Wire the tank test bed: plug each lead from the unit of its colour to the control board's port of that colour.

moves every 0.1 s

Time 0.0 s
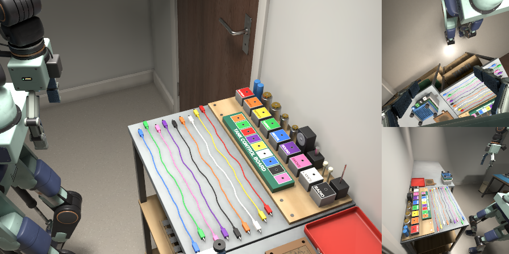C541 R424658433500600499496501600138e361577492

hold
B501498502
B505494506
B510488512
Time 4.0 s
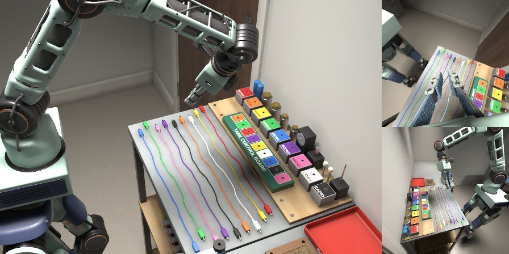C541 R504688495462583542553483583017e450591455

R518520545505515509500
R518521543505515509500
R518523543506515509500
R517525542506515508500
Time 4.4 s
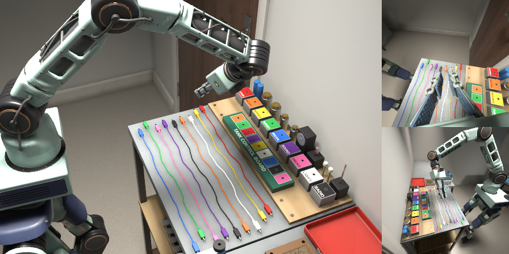C541 R511698515461573555572487568017e463602458

R516529541505515508500
R515532538505515508500e524527502
R511538531505515509500
R508542523505515509500
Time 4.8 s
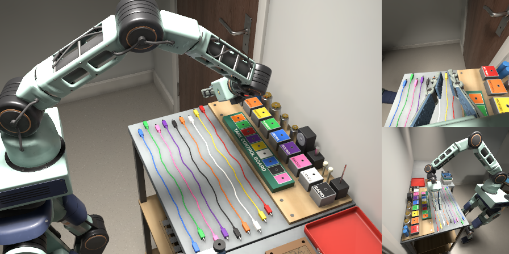C541 R516713530464564568586495551017e474614460

R503542515505513507500
R500539507504511506500
R500529502502507503500
R499518501501504501500
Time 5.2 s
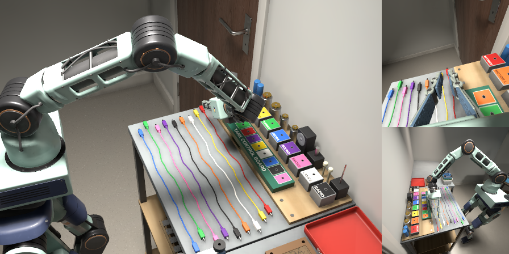C541 R516728534468557575592500539017e481625458

R499511501
R500507500500501500500
R501503500
hold
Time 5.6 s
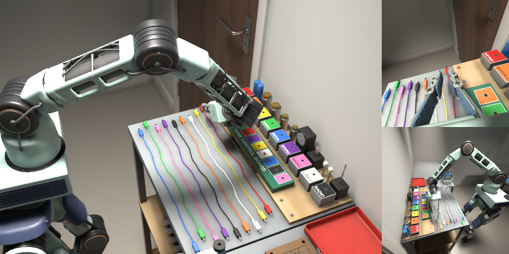C541 R516731534469557576593500537017e482627458

hold
R497506509
R495513518
R493518523
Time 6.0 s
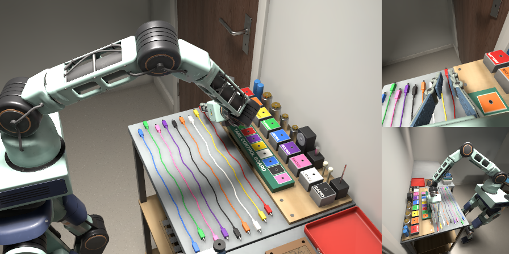C541 R515734539469557576593500538017e483629460

R494518522
R495515517
R496511511
R498508506
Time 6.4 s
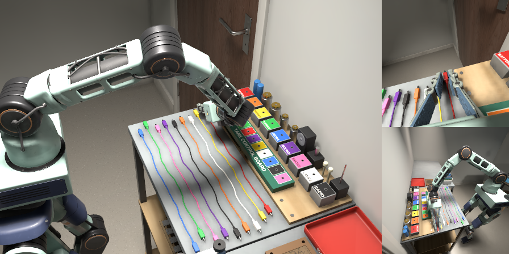C541 R512741546469557576593500538017e485634464

R499505503
R500504502
R499503502
hold
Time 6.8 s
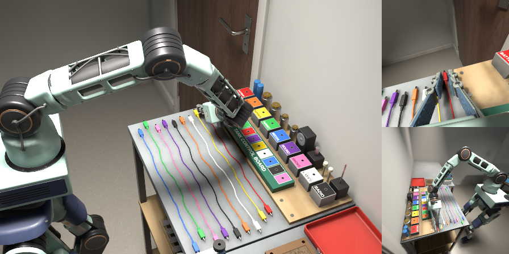C541 R512742547469557576593500538017e485635464

R500500500
R500500499500501500483
hold
R500500500
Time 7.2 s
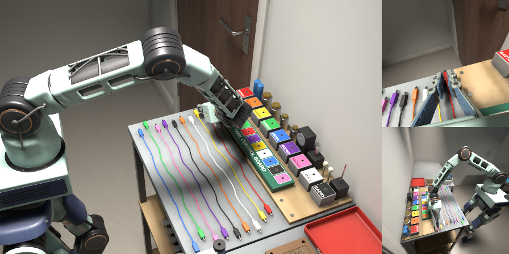C541 R512742547470557576593500537011e485635464

hold
hold
hold
hold
hold
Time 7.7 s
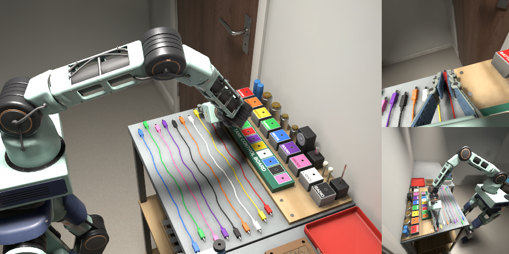C541 R512742547470557576593500537010e485635464

R500493499499499499500
R501485497499498498500
R501477497497495494500
R502473497495491489500
